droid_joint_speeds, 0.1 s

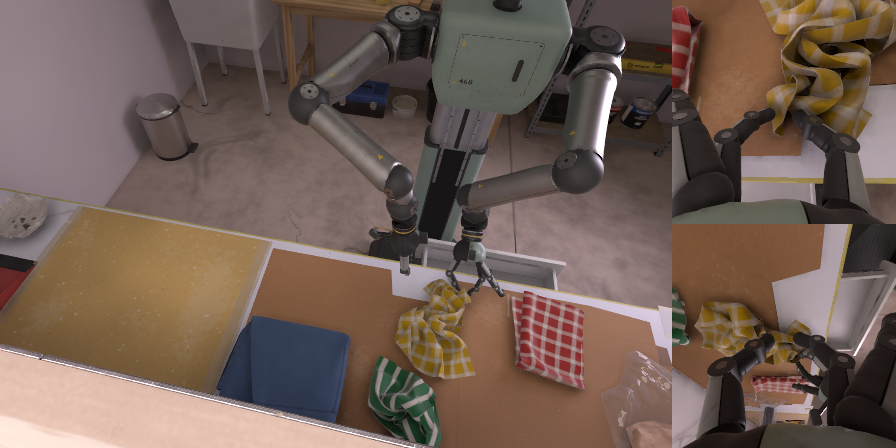R joints 83 38 -102 103 -62 -9 -27, 514 -117 984, 8 21 -97, -100 2 -8, 21, tips 0 -20 145, 23 102 129, 0 18 146, -23 102 129. L joints 80 -3 -140 100 -64 -62 -73, 493 62 883, 72 5 -70, -7 -99 -15, 20, tips 0 19 144, 23 -101 130, 0 -18 147, -23 -101 131. Torso joints 892. Base. Camera 1163 -182 1979, -59 -13 -79, -22 98 1

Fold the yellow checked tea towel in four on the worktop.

[0.00, 0.00, 0.00, 0.00, 0.00, 0.00, 0.00, 0.84, 0.000, 0.000, 0.000, 0.000, 0.000, 0.000, 0.000, 0.000, 0.000, 0.000, 0.000, 0.000, 0.00, 0.00, 0.00, 0.00, 0.00, 0.00, 0.00, 0.86, 0.000, -0.012, 0.000, 0.000, 0.000, 0.000, 0.000, 0.024, -0.001, 0.000, 0.000, 0.000, 0.000, 0.000, 0.000, 0.00]
